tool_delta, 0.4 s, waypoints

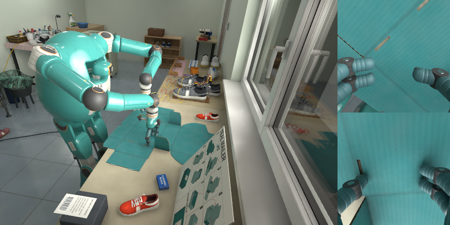R -51 697 922, 1 100 1, 30 -1 95, 71, tips 0 -45 145, 12 43 147, -12 43 147. L -104 660 1122, 1 100 1, 46 0 -89, 46, tips 0 32 129, 12 -31 131, -12 -31 131. Base. Camera 1476, 3 49 87, 100 -6 0

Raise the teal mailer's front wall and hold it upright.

R500498516502501500505t500501500i500506501m500507501 L467482505500500466501t500500501i500500500m500500500 B500500500
